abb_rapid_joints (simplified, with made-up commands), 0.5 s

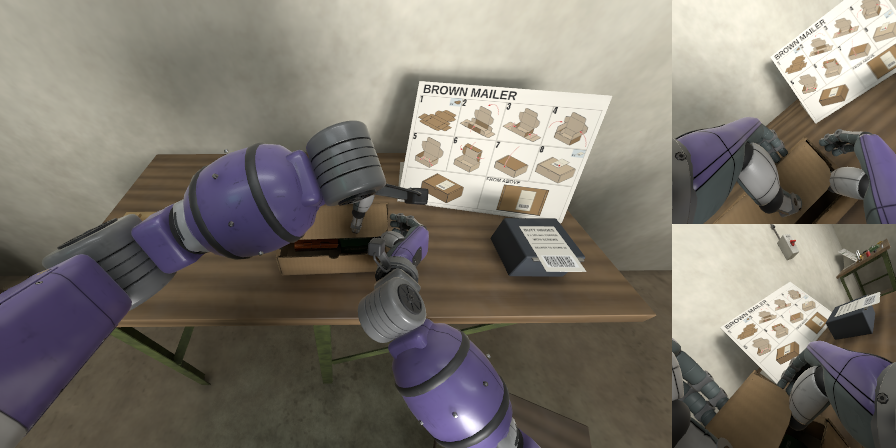R joints 29 14 -35 119 -47 -70 135, 528 -106 909, 87 33 -37, 35 -93 0, 23, tips 15 26 124, 21 64 125, 4 64 125, -13 66 121. L joints 86 17 -66 111 26 -97 64, 509 -43 961, 9 -1 -100, -98 15 -9, 55, tips 14 -10 124, 21 -81 126, 4 -79 126, -13 -75 122. Torso joints 427. Base. Head 0 48. Camera 166 0 1307, 67 0 -74, 0 -100 0
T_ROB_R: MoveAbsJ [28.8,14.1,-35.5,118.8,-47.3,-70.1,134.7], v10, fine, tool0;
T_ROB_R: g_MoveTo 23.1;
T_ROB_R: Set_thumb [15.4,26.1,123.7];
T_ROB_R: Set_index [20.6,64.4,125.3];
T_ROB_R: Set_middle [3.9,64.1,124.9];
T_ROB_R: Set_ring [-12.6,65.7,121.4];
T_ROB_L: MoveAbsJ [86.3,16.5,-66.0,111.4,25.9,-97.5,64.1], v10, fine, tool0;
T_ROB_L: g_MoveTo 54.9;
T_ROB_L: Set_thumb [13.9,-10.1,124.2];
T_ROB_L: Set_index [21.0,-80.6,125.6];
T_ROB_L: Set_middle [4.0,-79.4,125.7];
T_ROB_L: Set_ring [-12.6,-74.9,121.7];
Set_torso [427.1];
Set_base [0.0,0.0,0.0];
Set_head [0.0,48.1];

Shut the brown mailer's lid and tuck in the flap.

T_ROB_R: MoveAbsJ [27.8,28.5,-30.7,131.9,-23.9,-71.8,121.6], v150, fine, tool0;
T_ROB_R: g_MoveTo 22.9;
T_ROB_R: Set_thumb [16.7,27.2,124.9];
T_ROB_R: Set_index [20.6,64.5,125.2];
T_ROB_R: Set_middle [3.9,64.0,124.8];
T_ROB_R: Set_ring [-12.6,65.2,121.5];
T_ROB_L: MoveAbsJ [86.1,16.7,-66.2,111.2,25.6,-96.9,64.0], v10, fine, tool0;
T_ROB_L: g_MoveTo 38.7;
T_ROB_L: Set_thumb [15.3,-16.1,124.3];
T_ROB_L: Set_index [21.0,-78.0,125.5];
T_ROB_L: Set_middle [4.0,-78.7,124.6];
T_ROB_L: Set_ring [-12.6,-75.5,121.7];
Set_torso [426.3];
Set_head [0.0,47.9];
